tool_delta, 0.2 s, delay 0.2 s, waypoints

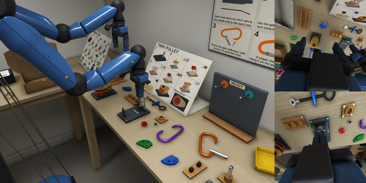R -9 549 933, 1 100 0, 56 0 -83, 7. L -110 381 1196, 0 100 0, 63 0 -78, 94. Base. Camera 652, -2 49 87, 100 4 0

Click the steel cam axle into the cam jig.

R500500508500500500494 L500500500
